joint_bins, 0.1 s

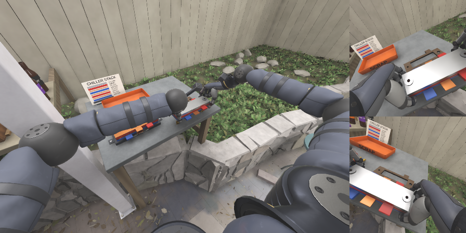R joints 81 80 -82 92 103 -51 4, 549 -418 55, -3 29 -96, 99 14 1, 34, tips 15 12 124, 15 80 125, 6 44 66, -9 40 58, -21 39 53. L joints 86 -12 -89 78 46 -83 106, 523 -231 54, 5 -29 -96, -99 -14 -1, 34, tips 14 -12 124, 15 -79 125, 6 -44 66, -9 -40 59, -21 -40 53. Torso joints 551. Base. Camera 126 -37 467, 66 -32 -69, -43 -90 0

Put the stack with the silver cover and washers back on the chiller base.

133 127 131 129 127 121 132 52 128 128 128 128 128 128 128 128 127 128 128 128 128 128 128 133 129 132 129 133 125 126 51 128 128 128 128 128 128 128 128 127 128 127 128 128 128 128 127 128 128 128
